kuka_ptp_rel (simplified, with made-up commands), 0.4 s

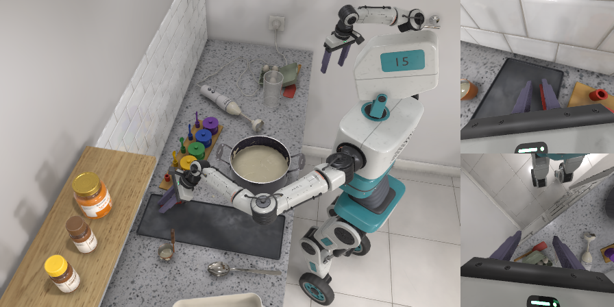R joints 147 45 -110 105 129 -100 75, 372 -215 1194, 7 -2 -100, 32 95 0, 85. L joints 74 73 -81 77 48 -65 -109, 550 671 932, 37 54 -76, 83 -56 0, 27. Torso joints 365. Base. Camera -235 1132 2320, 42 -47 -77, -75 -66 -1

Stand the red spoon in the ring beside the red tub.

L: PTP_REL {A1 0.31, A2 -2.37, A3 0.23, A4 -1.68, A5 -2.00, A6 -5.83, A7 6.23}
